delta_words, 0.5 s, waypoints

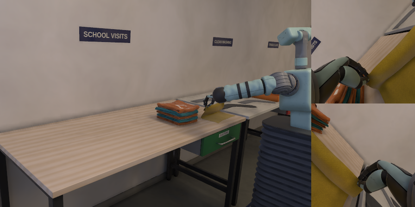R 543 442 1992, -27 93 24, -69 -36 63, 0, tips 13 36 102, 18 48 104, 4 49 104. L 388 441 1815, -27 93 24, 69 36 -63, 0, tips 14 -36 103, 18 -46 104, 3 -45 103. Base. Camera 1336, 1 24 97, 100 -5 0

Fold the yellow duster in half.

R right 9 down 15 near 8 tipaway 2 tipleft 2 close 1t501509497i499493498m500496498 L right 10 down 16 near 9 tipaway 2 tipleft 2t501491496i499508497m500501499
